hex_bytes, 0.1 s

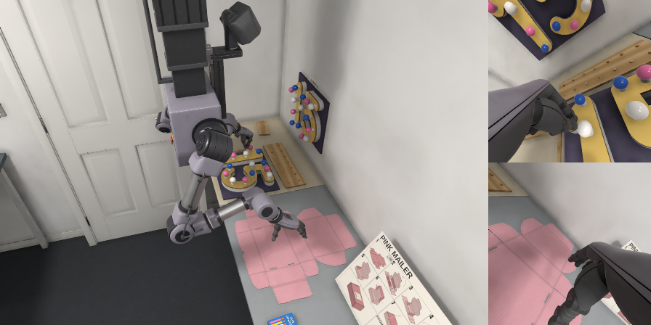R 157 1117 903, 3 99 -11, 94 0 33, 96, tips 15 -12 123, 26 105 124, 5 106 125, -16 106 122, -40 102 103. L -5 1167 1584, 0 100 0, -87 0 -50, 0, tips 14 -40 125, 21 -49 125, 5 -50 125, -11 -40 65, -27 -38 58. Base. Camera 2082, -1 63 78, 100 2 0

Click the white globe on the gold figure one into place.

800800800800800800000800800800800800800800800800800800800800800800809811833800800800FFF7FF8128018008008008007F1803800800800800800800800800800
